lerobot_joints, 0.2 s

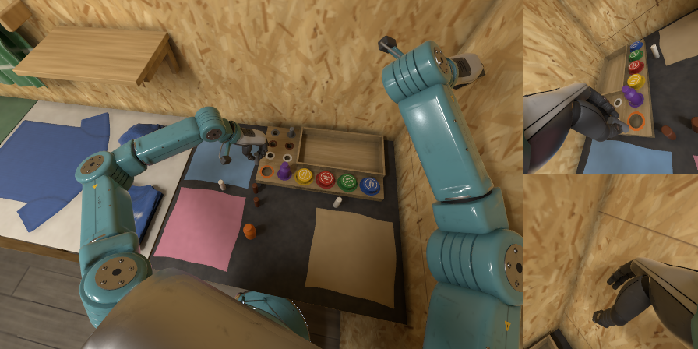R joints 105 -2 -60 53 15 -98 87, 715 -92 403, 49 -1 -87, 59 -73 34, 58, tips 15 10 124, 21 83 126, 4 83 126. L joints 68 63 -59 106 76 -60 5, 527 274 127, -1 -1 -100, -82 57 1, 10, tips 15 -34 125, 21 -59 125, 4 -59 125. Torso joints 270. Base. Camera 189 11 781, 38 28 -88, 50 -86 -6
{"right_j1.pos": 104.8, "right_j2.pos": -1.7, "right_j3.pos": -60.2, "right_j4.pos": 52.9, "right_j5.pos": 15.0, "right_j6.pos": -98.1, "right_j7.pos": 87.2, "right_grip.pos": 60, "right_thumb_x.pos": 15.0, "right_thumb_y.pos": 10.3, "right_thumb_z.pos": 124.4, "right_index_x.pos": 21.0, "right_index_y.pos": 82.8, "right_index_z.pos": 125.6, "right_middle_x.pos": 4.5, "right_middle_y.pos": 83.0, "right_middle_z.pos": 125.6, "left_j1.pos": 67.8, "left_j2.pos": 63.2, "left_j3.pos": -59.0, "left_j4.pos": 106.4, "left_j5.pos": 75.6, "left_j6.pos": -59.6, "left_j7.pos": 4.5, "left_grip.pos": 11, "left_thumb_x.pos": 15.3, "left_thumb_y.pos": -33.6, "left_thumb_z.pos": 124.5, "left_index_x.pos": 21.3, "left_index_y.pos": -58.8, "left_index_z.pos": 125.5, "left_middle_x.pos": 4.3, "left_middle_y.pos": -59.0, "left_middle_z.pos": 124.7, "t1.pos": 269.7, "forward.pos": 0.0, "left.pos": 0.0, "turn_left.pos": 0.0}

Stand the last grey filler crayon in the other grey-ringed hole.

{"right_j1.pos": 104.8, "right_j2.pos": -1.7, "right_j3.pos": -60.2, "right_j4.pos": 52.9, "right_j5.pos": 15.0, "right_j6.pos": -98.0, "right_j7.pos": 87.1, "right_grip.pos": 60, "right_thumb_x.pos": 15.1, "right_thumb_y.pos": 10.4, "right_thumb_z.pos": 124.4, "right_index_x.pos": 21.0, "right_index_y.pos": 83.0, "right_index_z.pos": 125.6, "right_middle_x.pos": 4.5, "right_middle_y.pos": 83.0, "right_middle_z.pos": 125.6, "left_j1.pos": 69.8, "left_j2.pos": 57.5, "left_j3.pos": -59.0, "left_j4.pos": 97.5, "left_j5.pos": 70.9, "left_j6.pos": -60.7, "left_j7.pos": 8.0, "left_grip.pos": 0, "left_thumb_x.pos": 17.1, "left_thumb_y.pos": -44.6, "left_thumb_z.pos": 121.5, "left_index_x.pos": 20.6, "left_index_y.pos": -50.9, "left_index_z.pos": 122.7, "left_middle_x.pos": 4.5, "left_middle_y.pos": -56.2, "left_middle_z.pos": 123.5, "t1.pos": 269.7, "forward.pos": -0.2, "left.pos": 0.2, "turn_left.pos": 0.0}
